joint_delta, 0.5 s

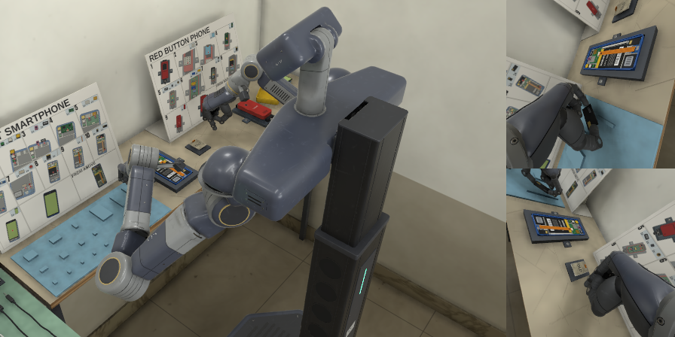R joints 57 50 -58 105 61 -88 -13, 483 -211 75, 0 0 -100, 77 64 0, 0, tips 21 44 80, 17 48 125, 6 44 74, -10 40 66, -22 39 60. L joints 51 54 -81 110 39 -76 9, 487 135 29, 11 18 -98, -79 61 2, 26, tips 17 -19 107, 16 -75 108, 6 -44 64, -10 -43 57, -22 -41 52. Torso joints 537. Base. Camera -434 849 1078, 45 -62 -64, -79 -61 4

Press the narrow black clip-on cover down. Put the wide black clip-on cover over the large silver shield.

R504503503497504497495500t500500500i500501500m500500500r500500500l500500500 L389557551351704571282485t500497499i500505499m500500501r500500500l500500500 B500500500
